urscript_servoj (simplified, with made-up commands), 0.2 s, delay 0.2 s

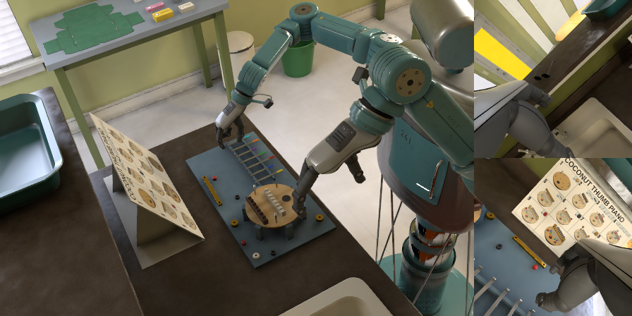R joints 106 80 -107 111 66 -52 40, 491 -399 122, 1 0 -100, 100 1 1, 24, tips 15 21 125, 15 75 126, 6 44 74. L joints 126 20 -56 46 63 -108 20, 564 240 525, 0 0 -100, -100 0 0, 96, tips 15 12 123, 21 -106 124, 4 -106 125. Torso joints 356. Base. Camera 876 701 1137, -25 -69 -68, -89 44 -13
right: servoj([1.8486, 1.3923, -1.8663, 1.9389, 1.1542, -0.9114, 0.6974])
right: rq_move(192)
right: set_thumb([0.015, 0.021, 0.125])
right: set_index([0.015, 0.075, 0.126])
right: set_middle([0.006, 0.044, 0.074])
left: servoj([2.1995, 0.3532, -0.9810, 0.8047, 1.0992, -1.8831, 0.3466])
left: rq_move(0)
left: set_thumb([0.015, 0.012, 0.123])
left: set_index([0.021, -0.106, 0.124])
left: set_middle([0.004, -0.106, 0.125])
set_torso([0.356])
set_base([0.000, 0.000, 0.0000])

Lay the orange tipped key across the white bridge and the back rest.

right: servoj([1.7777, 1.4863, -1.8767, 1.8188, 1.2506, -0.7808, 0.4668])
right: rq_move(233)
right: set_thumb([0.015, 0.030, 0.125])
right: set_index([0.015, 0.062, 0.126])
right: set_middle([0.006, 0.043, 0.074])
left: servoj([2.1994, 0.3534, -0.9814, 0.8041, 1.0989, -1.8828, 0.3456])
set_base([0.000, 0.000, 0.0001])
